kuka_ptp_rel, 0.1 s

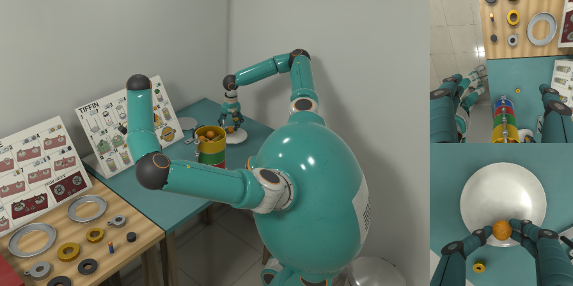R joints 105 99 -101 110 99 -69 -8, 422 -419 886, -1 -1 -100, 78 62 -2, 27, tips 0 -23 145, 12 21 146, -12 21 146. L joints 127 71 -74 96 -64 105 32, 463 203 1149, 1 0 -100, 90 -43 1, 126, tips 0 75 146, 12 -74 147, -12 -74 147. Torso joints 438. Base. Camera -191 1120 1945, 34 -75 -57, -91 -41 0

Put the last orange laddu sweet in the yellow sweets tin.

R: PTP_REL {A1 2.89, A2 0.38, A3 -0.76, A4 0.66, A5 0.67, A6 -1.90, A7 3.37}
R: GRIP(11.9)
L: PTP_REL {A1 -0.12, A2 0.04, A3 -0.03, A4 0.07, A5 -0.01, A6 -0.08, A7 -0.03}
